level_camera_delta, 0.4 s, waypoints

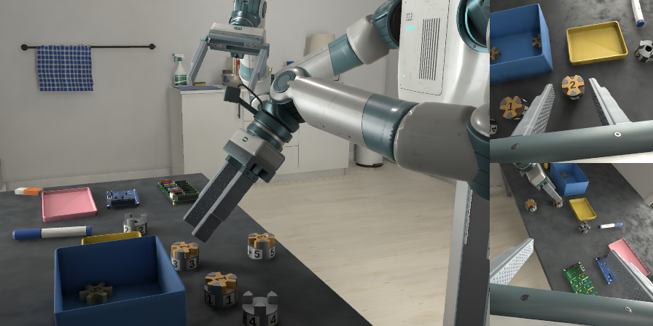R -53 83 1112, -26 66 -71, -97 -13 22, 128. L -75 277 737, -61 77 -20, -30 0 95, 60. Camera 345, 0 23 97, 100 0 0

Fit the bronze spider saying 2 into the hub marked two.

R500500500500500500500 L494538499500500500501
